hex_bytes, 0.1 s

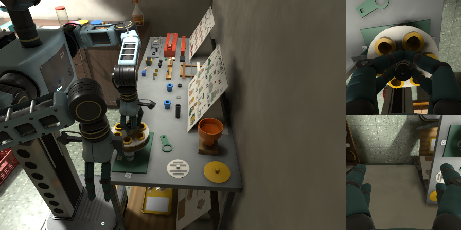R -162 484 359, 0 100 0, 6 0 100, 112, tips 19 -66 131, 19 66 131, -19 66 131, -19 -66 131. L -148 600 654, 0 100 0, -20 0 -98, 0, tips 19 7 126, 19 -4 125, -19 -20 131, -19 18 130. Base. Camera 1631, 0 64 77, 100 0 0

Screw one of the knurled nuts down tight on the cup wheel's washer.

8008008008008008000008008008008008008008008008008008008007FD8267F88217F49A6FFF80081E8198007E282B8007ED817800812816800800800
